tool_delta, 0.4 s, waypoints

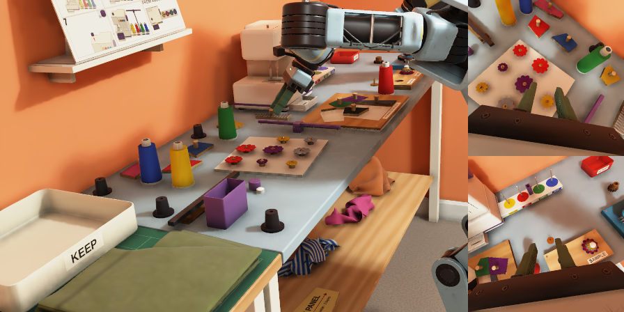R 502 373 2043, -47 76 45, 70 0 72, 36. L 72 434 1507, -60 80 -3, -5 0 100, 36. Base. Camera 551, -3 35 94, 100 10 0

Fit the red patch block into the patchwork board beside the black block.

R500500500 L500500500 B501562461
